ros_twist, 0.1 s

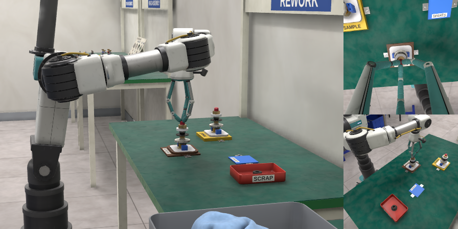R 511 187 124, 0 0 -100, -60 -80 0, 5, tips 0 -8 198, 9 5 199, -8 4 199. Camera -47 -1779 533, 25 95 -19, 97 -26 0

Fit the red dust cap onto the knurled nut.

twist: {linear: {x: -0.002, y: -0.002, z: 0.029}, angular: {x: 0.00, y: 0.00, z: 0.00}}
gripper: {position: 0.005}
thumb: {thumb_x: 0.000, thumb_y: -0.010, thumb_z: 0.004}
index: {index_x: 0.025, index_y: 0.010, index_z: 0.010}
middle: {middle_x: -0.030, middle_y: 0.015, middle_z: 0.010}
